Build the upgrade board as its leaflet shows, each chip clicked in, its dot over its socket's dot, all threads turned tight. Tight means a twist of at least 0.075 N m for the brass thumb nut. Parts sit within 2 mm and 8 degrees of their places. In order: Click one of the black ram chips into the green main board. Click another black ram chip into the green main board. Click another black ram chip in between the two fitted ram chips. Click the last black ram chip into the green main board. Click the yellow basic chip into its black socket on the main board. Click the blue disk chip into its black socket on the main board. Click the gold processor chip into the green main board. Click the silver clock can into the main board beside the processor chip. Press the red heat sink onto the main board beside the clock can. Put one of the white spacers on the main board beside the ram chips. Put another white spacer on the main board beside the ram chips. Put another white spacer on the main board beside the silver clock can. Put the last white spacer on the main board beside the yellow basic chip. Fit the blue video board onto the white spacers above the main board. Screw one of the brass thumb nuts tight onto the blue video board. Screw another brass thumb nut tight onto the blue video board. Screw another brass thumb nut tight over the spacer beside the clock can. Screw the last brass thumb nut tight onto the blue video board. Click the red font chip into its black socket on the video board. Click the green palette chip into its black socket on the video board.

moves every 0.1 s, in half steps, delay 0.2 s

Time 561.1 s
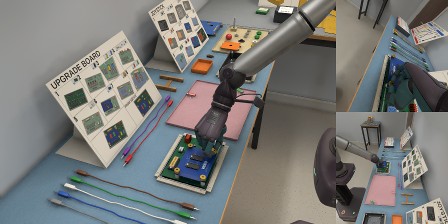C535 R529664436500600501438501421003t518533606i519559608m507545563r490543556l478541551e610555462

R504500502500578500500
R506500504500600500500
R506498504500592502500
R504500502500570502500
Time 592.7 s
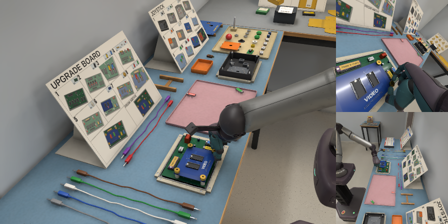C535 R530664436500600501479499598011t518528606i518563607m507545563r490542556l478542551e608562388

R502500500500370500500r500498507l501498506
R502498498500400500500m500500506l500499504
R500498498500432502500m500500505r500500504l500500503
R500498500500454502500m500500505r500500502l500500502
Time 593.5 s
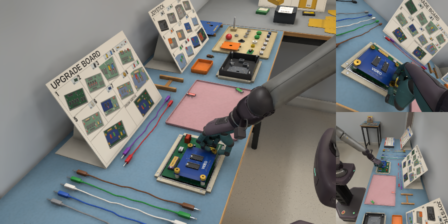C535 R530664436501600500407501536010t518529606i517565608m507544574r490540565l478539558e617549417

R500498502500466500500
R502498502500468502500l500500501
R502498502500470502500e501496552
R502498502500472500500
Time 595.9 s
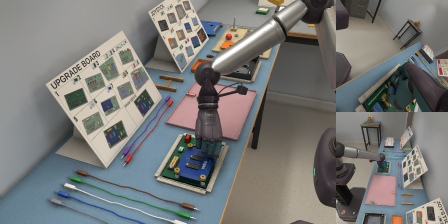C535 R529664435500600500497500400004t518532606i518559608m507544574r490540565l479539559e600569481

R504500504500630500500t501505498m500500497r500500497
R504502504500644500500m500500497r500500497l501500498
R506502504500640500500m500500497l501500498
R506502504502628500500m500500497r500500497l500500498
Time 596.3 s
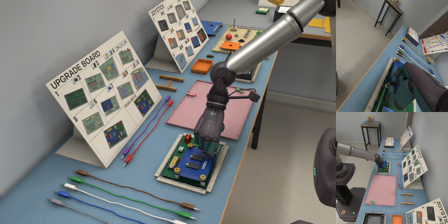C535 R529663436501600500443501418004t517533606i518559608m507544570r490540562l479540556e611559472

R506504504502614500500m500500497l500500498
R506504502502592502500
R506502502500566504500m500500497r500501497l500501498
R506502502500546504500
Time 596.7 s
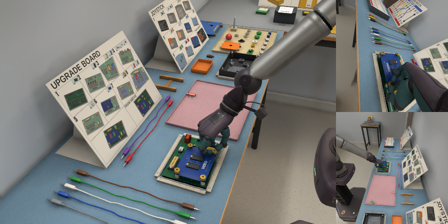C535 R529664437502600501405502469004t517533606i518559607m507544567r490540560l479540554e616550452

R504502500500536502500m500500497l500501498
R504502500500532500500
R504502500500530500500m500501498r500501499l500501499
R504502500500528500500
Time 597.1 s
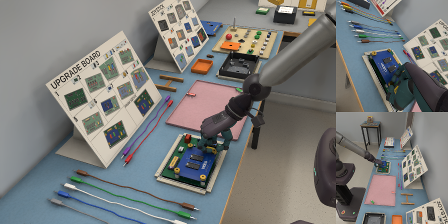C535 R529664437501600500400501492004t517533606i518559608m507544563r490541557l478541552e617548441

R504502500500528502500
R504502500500528502500r499501499e501500448
R504502500500530502500
R504502500500530500500
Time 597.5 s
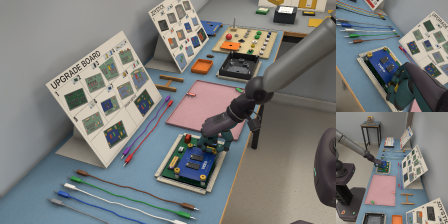C535 R529664437501600500400500508004t517533606i518559608m507545562r490542556l478542551e617548433

R504502500500532500500e496502442
R504502500500534500500
R504502500500538502500
R504502500500538502500e498510434
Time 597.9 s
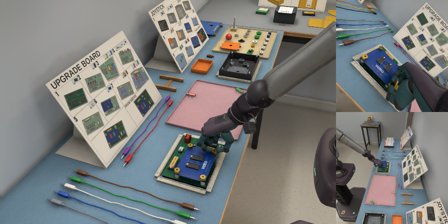C535 R529664437501600500403501525004t517533606i518559608m507545562r489542556l478542551e617548424

R504502500500538502500
R504502500500538502500e499512446
R504502500500540502500
R504502500500544502500
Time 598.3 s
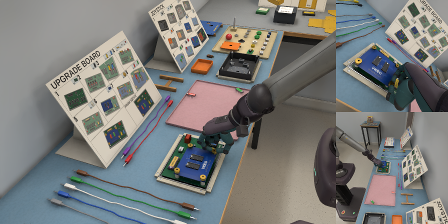C535 R530664437501600500409500542004t518533606i518559608m507545562r489542556l478542551e617549414

R504502500500574502500
R504502498500606502500e473546387
R504500498500632502500
R504500496500640502500t500503499i501494498
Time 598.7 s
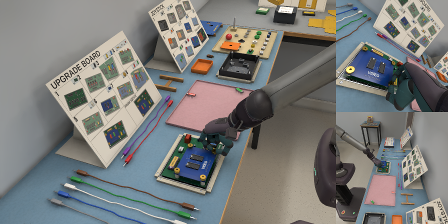C535 R530664437501600501436500577004t518533606i518559608m507545562r489542556l478542551e615553402

R502500496500626502500t500501499i500498499
R502502496500600502500t500499500i500501500
R502502498498544502500t501496501i500504500
R500502502498484502500t501495500i500504500
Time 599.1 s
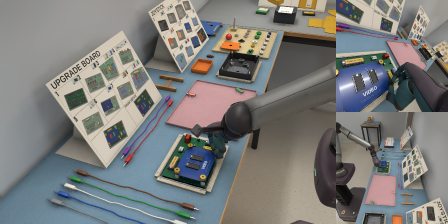C535 R530664436501600501496499600005t518533606i518560608m507545562r489542556l478542551e606563387

R500500504498426500500
R500498504498388500500t500499500i500503500m500499502r500499502l500500501
R500498502498366500500t499500500i499502500m500499507r500499504l501498503
R502500502498362500500m500498507l501498505
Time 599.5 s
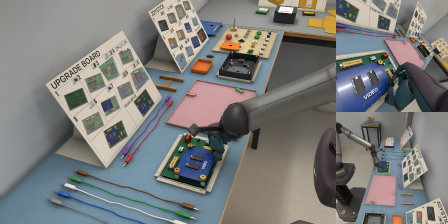C535 R530664436501600500468500595011t518528606i518564608m507545563r490542556l478542551e610560391

R502500500500388502500m500499507r500499507l500499503
R502498500500420502500m499500505l500500502
R500498498500446502500m499500504r500499505l500500502
R500498500498458502500
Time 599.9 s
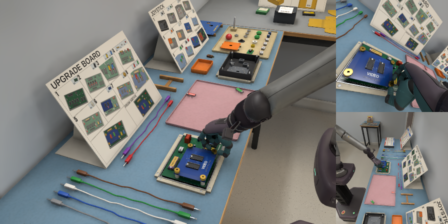C535 R530664437501600501415501552011t518529606i517565608m506543572r490540564l478540556e616551409

R502498502498464502500m500500502
R502498502498466502500l501500502e503490552
R502498502498464500500
R500498500500464500500
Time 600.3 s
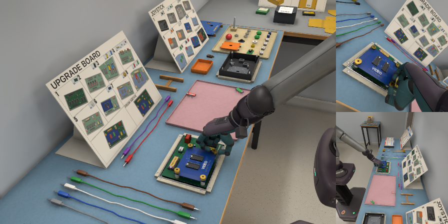C535 R530664436501600501407500536011t518529606i517565608m506543574r490540566l478540557e617549418

R500498502500466500500
R500498502500470502500l500499501
R502498502500472500500
R502498502500472500500
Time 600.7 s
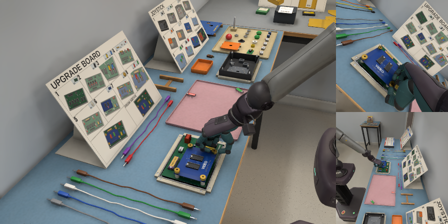C535 R529664436501600501401501517011t518529606i517565608m506543574r490540566l479540559e617548428

R502498500498472500500e501500552
R500498500498474500500
R500498500498474502500
R500498500500472502500
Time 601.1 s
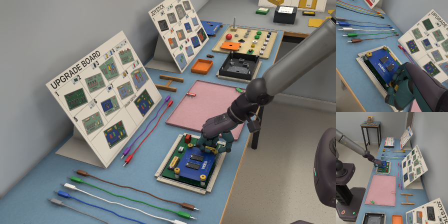C535 R530664437501600500400501502011t518529606i517565608m506543574r490540566l478539560e617548436

R500498500500472502500
R500498500500472500500
R502498500500468500500e499510552
R502498500500448500500
